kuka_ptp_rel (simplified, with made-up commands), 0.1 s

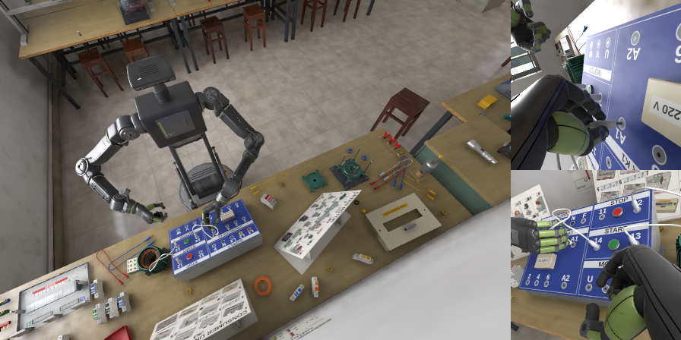R joints -1 64 -11 114 106 -33 20, 429 -208 940, -2 87 -50, 100 4 3, 12, tips 17 28 107, 18 66 108, 6 43 74, -10 41 66, -21 39 60. L joints 63 25 -67 81 89 -42 -108, 599 -29 928, 76 -37 -53, 52 83 18, 1, tips 17 -42 124, 21 -62 126, 4 -54 126, -12 -51 122, -28 -52 110. Torso joints 414. Base. Camera 1011 58 2018, -48 18 -86, 42 91 -4

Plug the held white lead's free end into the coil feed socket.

R: GRIP(11.9)
L: PTP_REL {A1 0.44, A2 -0.56, A3 -0.49, A4 -0.88, A5 -0.52, A6 -0.50, A7 1.06}
L: GRIP(0.0)
